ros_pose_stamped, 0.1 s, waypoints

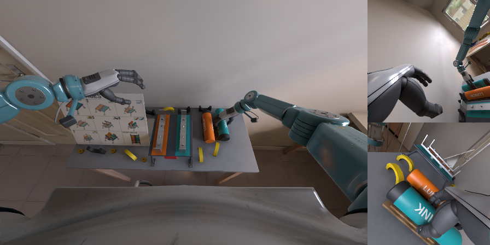R 503 -230 818, 1 0 -100, -1 100 0, 50, tips 15 14 124, 24 79 125, 7 79 125. L 416 170 1151, 33 -47 -82, -47 67 -57, 60, tips 15 -9 124, 23 -84 126, 6 -84 125. Base. Head 0 57. Camera 108 0 1447, 54 0 -84, 0 -100 0
right_pose: {position: {x: 0.5026, y: -0.2301, z: 0.8184}, orientation: {x: -0.005, y: 1.000, z: 0.001, w: 0.005}}
right_gripper: {position: 0.0495}
right_thumb: {thumb_x: 0.0149, thumb_y: 0.0145, thumb_z: 0.1242}
right_index: {index_x: 0.0236, index_y: 0.0790, index_z: 0.1251}
right_middle: {middle_x: 0.0068, middle_y: 0.0791, middle_z: 0.1250}
left_pose: {position: {x: 0.4164, y: 0.1702, z: 1.1506}, orientation: {x: -0.284, y: 0.910, z: -0.287, w: 0.091}}
left_gripper: {position: 0.0599}
left_thumb: {thumb_x: 0.0149, thumb_y: -0.0093, thumb_z: 0.1242}
left_index: {index_x: 0.0235, index_y: -0.0841, index_z: 0.1255}
left_middle: {middle_x: 0.0065, middle_y: -0.0844, middle_z: 0.1251}
base: {forward: 0.0000, left: 0.0000, turn_left: 0.000}
head: {pan: 0.002, tilt: 1.000}

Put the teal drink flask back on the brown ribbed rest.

right_pose: {position: {x: 0.5023, y: -0.2301, z: 0.8183}, orientation: {x: -0.005, y: 1.000, z: 0.001, w: 0.000}}
right_gripper: {position: 0.0580}
right_thumb: {thumb_x: 0.0149, thumb_y: 0.0082, thumb_z: 0.1243}
right_index: {index_x: 0.0239, index_y: 0.0847, index_z: 0.1252}
right_middle: {middle_x: 0.0067, middle_y: 0.0848, middle_z: 0.1252}
left_pose: {position: {x: 0.4165, y: 0.1701, z: 1.1505}, orientation: {x: -0.284, y: 0.910, z: -0.289, w: 0.092}}
left_gripper: {position: 0.0601}
left_thumb: {thumb_x: 0.0150, thumb_y: -0.0089, thumb_z: 0.1243}
left_index: {index_x: 0.0235, index_y: -0.0840, index_z: 0.1256}
left_middle: {middle_x: 0.0065, middle_y: -0.0839, middle_z: 0.1252}
base: {forward: -0.0005, left: 0.0000, turn_left: 0.000}
